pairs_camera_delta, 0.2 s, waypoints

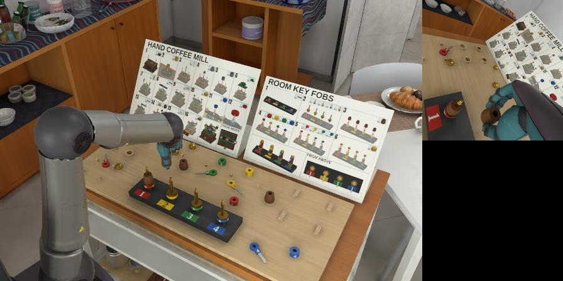R -136 63 1272, 2 79 61, -15 -60 78, 22, tips 14 27 124, 24 65 125, 6 64 124, -10 41 58, -21 40 52. Base. Camera 1783, -1 -79 -61

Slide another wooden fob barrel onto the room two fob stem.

position x=+13 y=+15 z=-47 rotation rx=+0.1 ry=+7.7 rz=+5.9 grip=-15 thumb thumb_x=+3 thumb_y=+19 thumb_z=-5 index index_x=-2 index_y=-12 index_z=-3 middle middle_x=-1 middle_y=-6 middle_z=-2 ring ring_x=+0 ring_y=+0 ring_z=+0 little little_x=+0 little_y=+0 little_z=-1 | base forward=+0 left=+0 turn_left=+0.0
